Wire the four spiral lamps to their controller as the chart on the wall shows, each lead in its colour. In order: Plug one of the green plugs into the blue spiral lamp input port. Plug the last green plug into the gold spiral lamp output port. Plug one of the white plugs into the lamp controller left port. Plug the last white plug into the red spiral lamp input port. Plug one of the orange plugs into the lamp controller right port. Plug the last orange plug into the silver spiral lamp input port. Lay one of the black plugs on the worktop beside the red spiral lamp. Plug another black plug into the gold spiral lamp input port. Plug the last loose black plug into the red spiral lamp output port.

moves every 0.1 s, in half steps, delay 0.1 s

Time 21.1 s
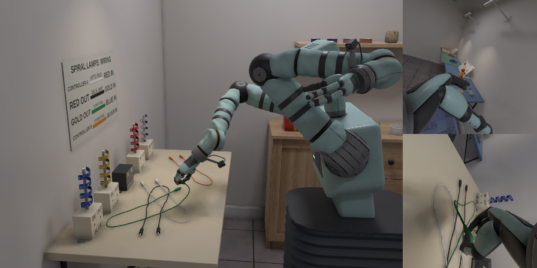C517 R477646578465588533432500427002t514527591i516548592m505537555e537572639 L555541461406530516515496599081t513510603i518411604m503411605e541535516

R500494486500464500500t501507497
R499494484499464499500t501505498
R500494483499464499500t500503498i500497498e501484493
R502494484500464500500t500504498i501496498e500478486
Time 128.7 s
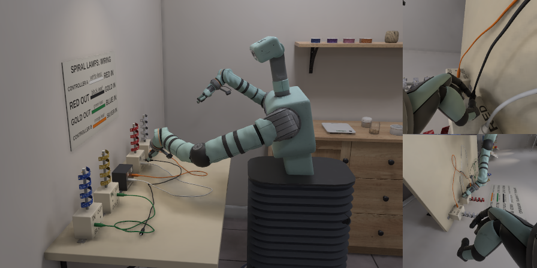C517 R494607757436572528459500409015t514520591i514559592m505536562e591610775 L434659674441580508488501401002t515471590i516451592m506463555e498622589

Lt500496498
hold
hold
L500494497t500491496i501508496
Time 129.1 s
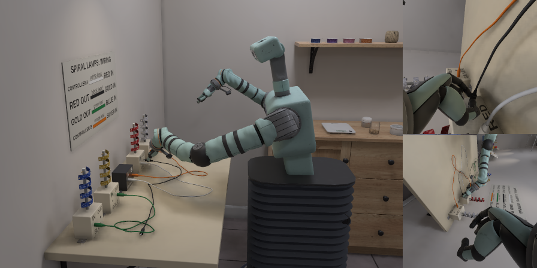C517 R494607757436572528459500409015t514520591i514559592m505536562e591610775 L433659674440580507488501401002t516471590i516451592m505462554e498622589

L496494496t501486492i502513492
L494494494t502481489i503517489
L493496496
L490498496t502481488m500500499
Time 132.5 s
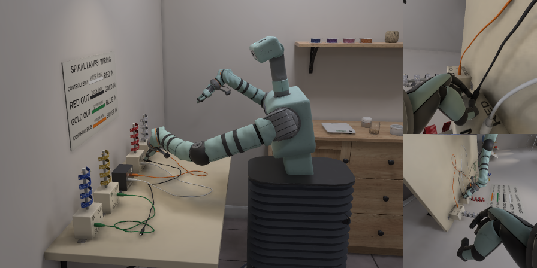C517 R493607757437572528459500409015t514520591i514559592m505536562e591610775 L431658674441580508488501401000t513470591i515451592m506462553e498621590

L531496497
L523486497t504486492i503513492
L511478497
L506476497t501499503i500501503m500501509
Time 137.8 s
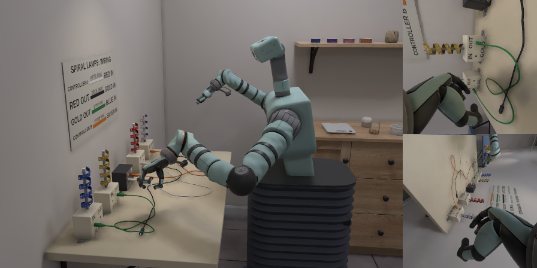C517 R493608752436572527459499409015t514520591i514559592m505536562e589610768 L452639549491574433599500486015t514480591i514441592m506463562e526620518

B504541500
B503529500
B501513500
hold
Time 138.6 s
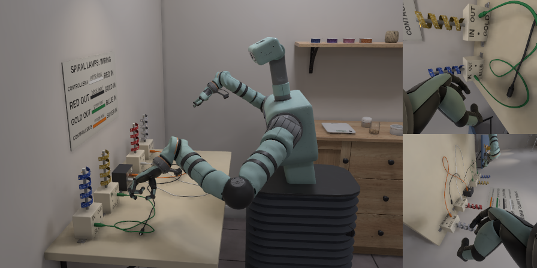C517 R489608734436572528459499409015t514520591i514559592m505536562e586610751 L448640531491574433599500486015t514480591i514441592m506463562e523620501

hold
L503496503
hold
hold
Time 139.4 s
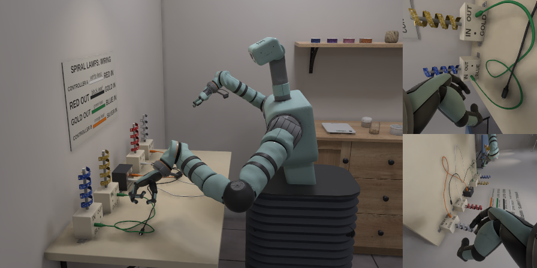C517 R489607733436572528459500409015t514520591i514559592m505536562e586610751 L449644531492576435599500488015t514480591i514441592m506463562e523623501

L500548497508498500500
L493540490
L492530489
L493520490
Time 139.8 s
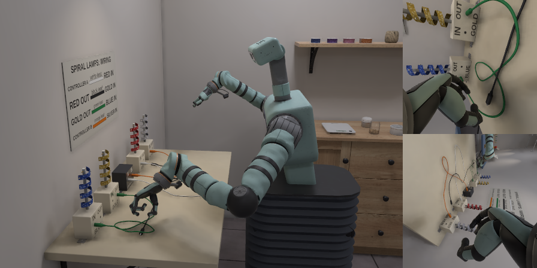C517 R489607733436572528459500409015t514520591i514559592m505536562e586610751 L448656531494580440599500489015t514480591i514441592m506463562e526626502

L497508494
L500500497
hold
hold
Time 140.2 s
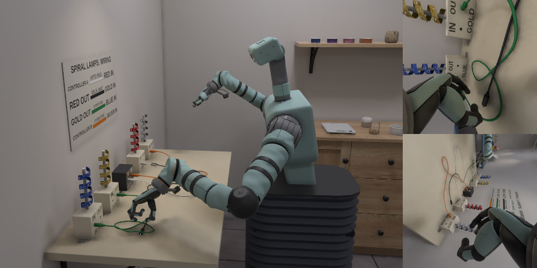C517 R489607733436572528459500409015t514520591i514559592m505536562e586610751 L447659530493580440599500489015t514480591i514441592m506463562e526627502

hold
L503512494
L503528489
L503534489503500500500
L501530493
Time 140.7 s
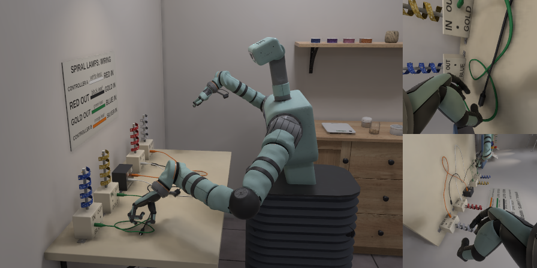C517 R489607733436572528459500409015t514520591i514559592m505536562e586610751 L447662529494580440599500489015t514480591i514441592m506463562e527628501

L501524496500500500500
L501516499
L503506500
L503504500
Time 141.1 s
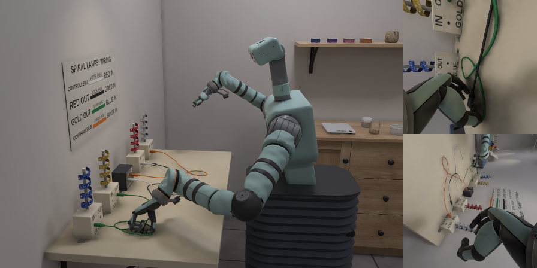C517 R489607733436572528459500409015t514520591i514559592m505536562e586610751 L447668528494580441599500489015t514480590i514441591m506463562e529629502

hold
hold
L501502499t501496500i500505500
L501500499
Li501505500
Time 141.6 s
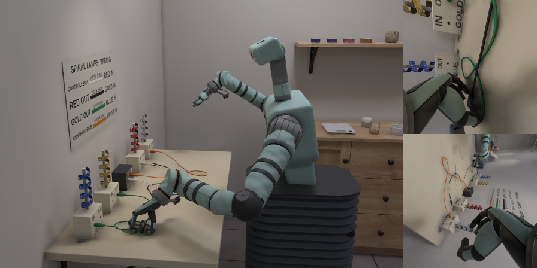C517 R489607733436572528459500409015t514520591i514559592m505536562e586610751 L447668528493580441599500489015t514479590i514441591m506463562e529630502

L503500500i501505500
Lt501498500i501505500
hold
Lt500498500i500504500
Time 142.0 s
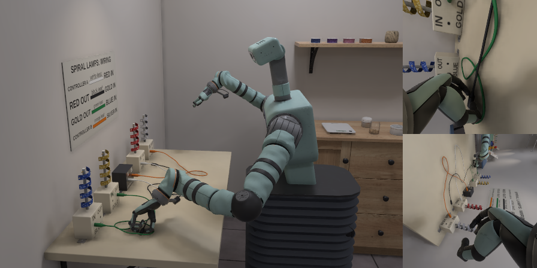C517 R489607733436572528459500409015t514520591i514559592m505536562e586610751 L447668528493580441599500489008t514475590i515447591m506463562e529630502

Lt500497500i500504500
Li500504500
L503498497t501497500i501504500
Lt501502500i500500501
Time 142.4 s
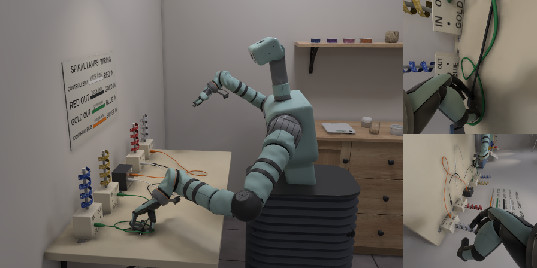C517 R489607733436572528459500409015t514520591i514559592m505536562e586610751 L447668528493580441599500489004t514473590i515450591m506463562e529630502

L501496499t500500499i500501499
L501486499500502500500t501497498i501503498m500500497
L501474499500506500500i501504498
L503458500500510500500t500498499i500501499
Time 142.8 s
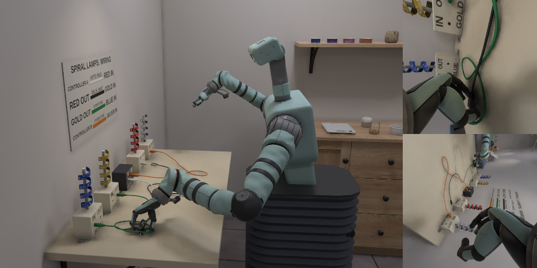C517 R489607733436572528459500409015t514520591i514559592m505536562e586610751 L447667528493580441599500489003t515473590i515451591m506463562e529629501

L501448504500512500500t500498500i500502500m500500497e496468484
L497448511500516500500
L494454517500522500500m500500497
L493464518500528500500t500497499i500503499
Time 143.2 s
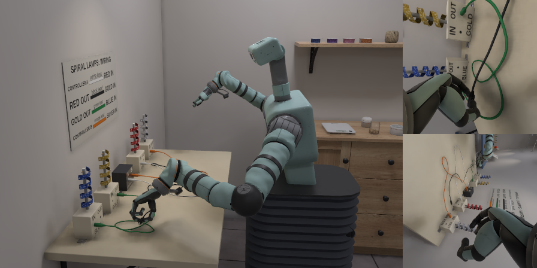C517 R489607733436572528459500409015t514520591i514559592m505536562e586610751 L447657530488580442598500479003t515473590i516452591m506463558e528623498

L494474520500532500500
L494480520501534501500
L493484524501536501500t501496499i501504499
L491484525500536500500i501504498m500500499
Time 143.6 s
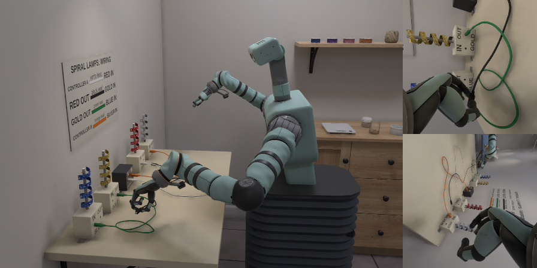C517 R489607733436572528459500409015t514520591i514559592m505536562e586610751 L444651534474580446590500457003t515473590i515452591m506463556e529617495

L490486527500534500500t501495498i501505498m500499498
L488488528501534501500t500494497i501505497
L488488528503534500500t500496498i500503498m500499498
L490490527501534499500i500504498
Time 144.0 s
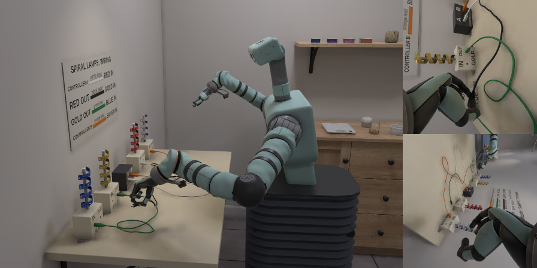C517 R489607733436572528459500409015t514520591i514559592m505536562e586610751 L441649541460580455575500434003t515472590i516452592m506462554e529614494

L490492527500536500500
L490494527500536500500t500498499i500503499m500501501
L490496527500534500500t500497499i501503498
L488498528500534500500t500496499i501504498
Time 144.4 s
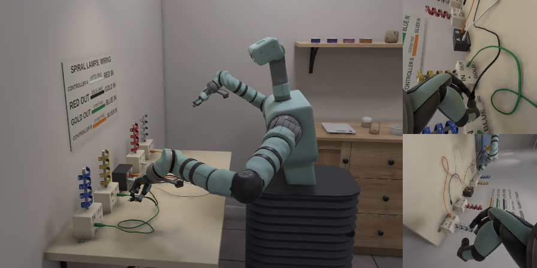C517 R489607733436572528459500409015t514520591i514559592m505536562e586610751 L438647548450580467555499416003t515473590i515452592m506462553e527611495

L488498528501536501500
L490500527501536501500
L488502525500534500500t501495498
L488500523500534500500i501505497m500499499
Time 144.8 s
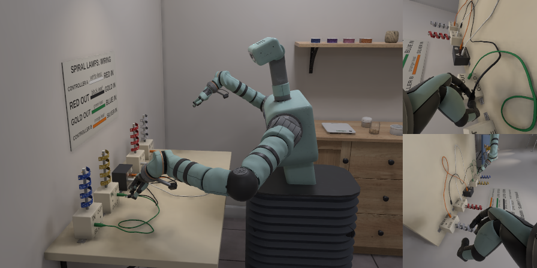C517 R489607733436572528459500409015t514520591i514559592m505536562e586610751 L435648554443580481531500405002t514472591i516452591m506463554e524610496

L489500520500534500500t501494497
L489502520500532500500i501506497
L486504520500530500500
L477506525501524501500m500500499
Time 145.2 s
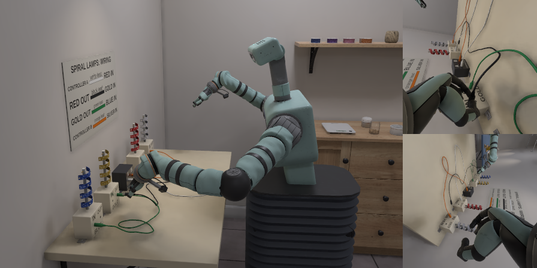C517 R489607733436572528459500409015t514520591i514559592m505536562e586610751 L432649560440580496506500400003t515472590i516452591m506462553e519613500

L469510531501518501500
L472510525500514500500
L480506517500510500500
L491502508t500495498i500505497
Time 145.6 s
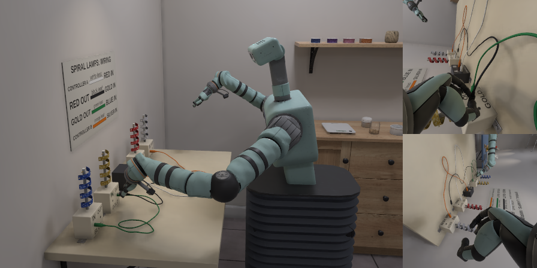C517 R489607733436572528459500409015t514520591i514559592m505536562e586610751 L425651566441580506490500400003t515472590i516452592m506462553e512617508

hold
Lt500498499i500503499m500500501
Lm500501502
Lm500501503
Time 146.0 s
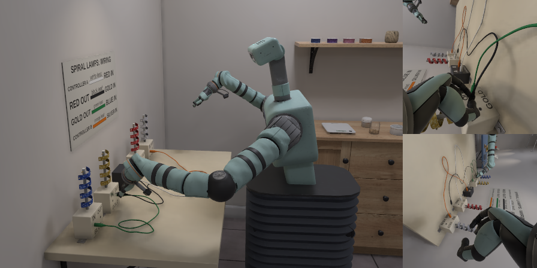C517 R489607733436572528459500409015t514520591i514559592m505536562e586610751 L424652567441580507488500401003t514472590i515452592m506462553e511618510

hold
hold
L501508499
L499520499
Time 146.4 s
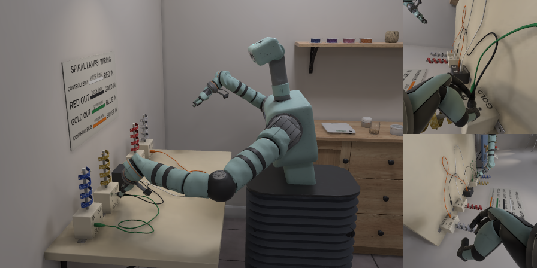C517 R489607733436572528459500409015t514520591i514559592m505536562e586610751 L424652567441580507488500401003t514473590i515452592m506463555e511618510

L499524499
L500522500497502500500
L500518500
L499512499500500500500
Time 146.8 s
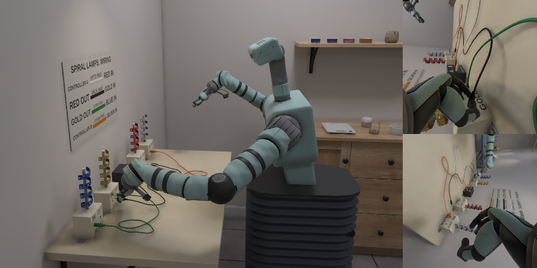C517 R489607733436572528459500409015t514520591i514559592m505536562e586610751 L423657567441580507488500401003t514473590i515452592m506463555e511621512

L497504500
L494498500
L493498501
L493498501
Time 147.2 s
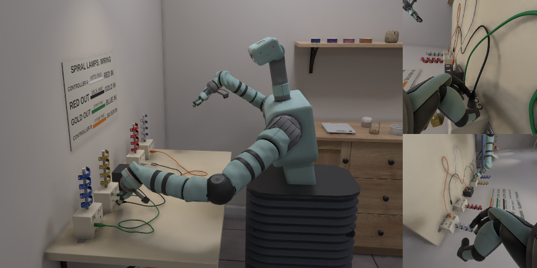C517 R489607733436572528459500409015t514520591i514559592m505536562e586610751 L422659567441580507488500401003t514473590i515452592m506463555e510622513

L494496500
L496496499
hold
L499496499t500496499i501503498
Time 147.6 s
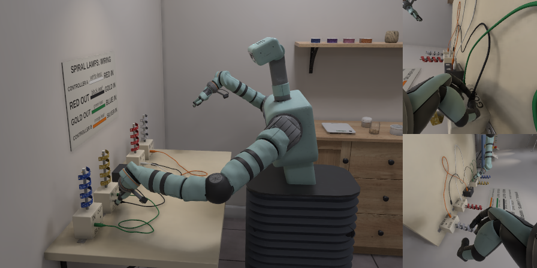C517 R489607733436572528459500409015t514520591i514559592m505536562e586610751 L421659568441580507487500401003t515473590i515452592m506463555e509622515

Li501504498
Lt500495498i501505497m500500499
Lm500499498
Lt500494498i501506497
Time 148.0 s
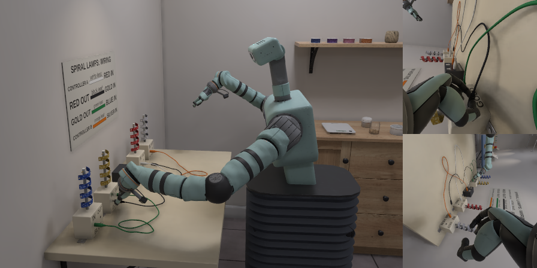C517 R489607733436572528459500409015t514520591i514559592m505536562e586610751 L421659568441580507487500401002t515473590i516452592m506463555e509622515

Lt501492497i502508496
L497496497t502486493i503513491
L494494497t502482490i503517488
L494494497
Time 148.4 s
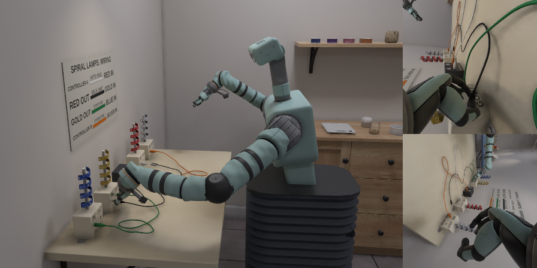C517 R489607733436572528459500409015t514520591i514559592m505536562e586610751 L420659567441580507487500401002t515472590i517453591m506462554e508622515

L492496497t502481489m500500499
L489496497
L487496496
L487496496
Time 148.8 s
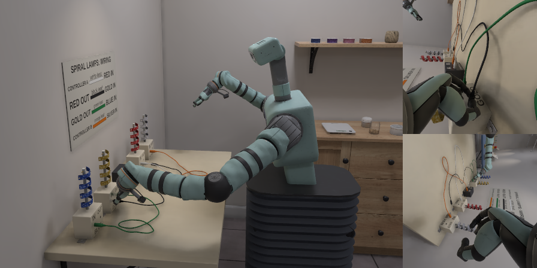C517 R489607733436572528459499409015t514520591i514559592m505536562e586610751 L419659568441580507487500401002t516472590i516452591m506462553e508621516

L487496496
L486498494t500483490i504518486
L486498494
hold
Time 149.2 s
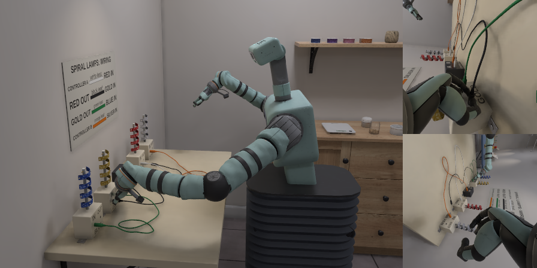C517 R489607733436572528459499409015t514520591i514559592m505536562e586610751 L418659567441580507487500401001t517471590i516451592m506462553e506621517

L493496496
hold
Lt499483491i504519486
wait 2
L496496499t499491496i502511494
L499496501t500500499i500501500
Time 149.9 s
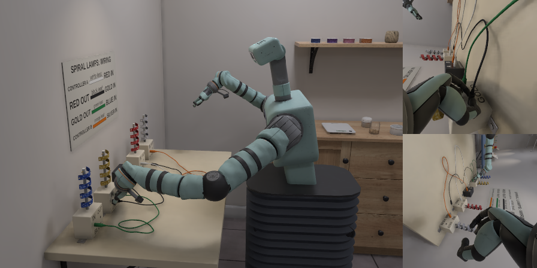C517 R489607733436572528459499409015t514520591i514559592m505536562e586610751 L418659568441580507487499401001t517471590i516451592m506462553e506621518

Lt500501500i500499500
L503498503t499502500i498498500
Lt499502500i499497500
L504494501t500503501i499497500
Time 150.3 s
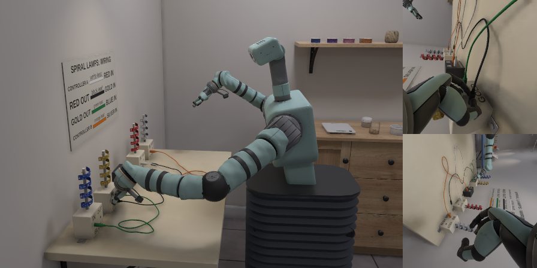C517 R488607733436572528459500409015t514520591i514559592m505536562e586610751 L417659568441580507488500401004t518473590i516450592m506462553e506621517

L508482500t498508501i498491500m500501504
L514468497500498500500t497509501m500500505
L521454493500496500500t497505500i499495499m500500505
L531444489500496500500t499500500m499500505
